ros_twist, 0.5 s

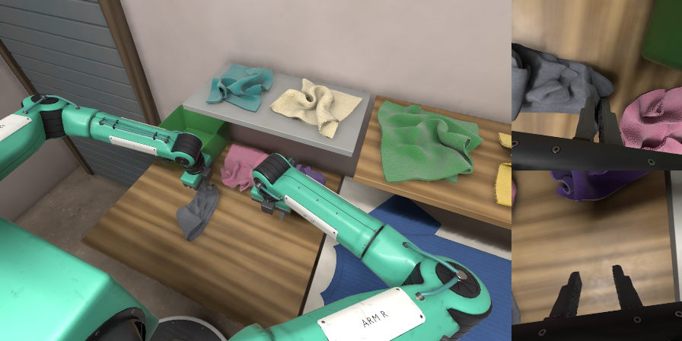R 535 -195 126, 15 -1 -99, -3 -100 0, 41. L 572 72 70, 17 0 -98, 98 -1 17, 6. Base. Camera 119 -328 808, 60 27 -75, 41 -91 -1

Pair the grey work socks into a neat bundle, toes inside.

right_twist: {linear: {x: 0.000, y: 0.000, z: 0.000}, angular: {x: 0.00, y: 0.00, z: 0.00}}
right_gripper: {position: 0.041}
left_twist: {linear: {x: -0.072, y: 0.004, z: 0.040}, angular: {x: 0.00, y: -0.28, z: -0.02}}
left_gripper: {position: 0.007}
cmd_vel: {linear: {x: 0.000, y: 0.000}, angular: {z: 0.000}}
